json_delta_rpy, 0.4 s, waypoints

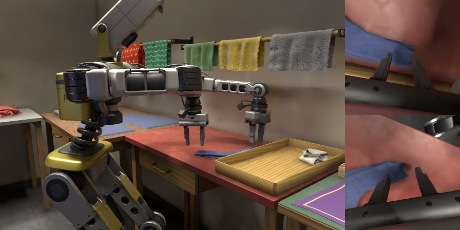R 335 140 812, 5 -1 -100, -98 20 -5, 51. L 587 222 809, -4 -3 -100, 72 69 -6, 42. Base. Camera 429 -950 1130, -16 97 -18, 99 16 -2

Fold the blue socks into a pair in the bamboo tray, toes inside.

{"right": {"position": {"x": 7.8, "y": 1.5, "z": -10.1}, "rotation": {"roll": -0.1, "pitch": -1.2, "yaw": -0.4}}, "left": {"position": {"x": 16.6, "y": 1.4, "z": -7.1}, "rotation": {"roll": -0.4, "pitch": 0.3, "yaw": 0.0}}, "base": {"forward": 0.1, "left": 0.0, "turn_left": 0.0}}
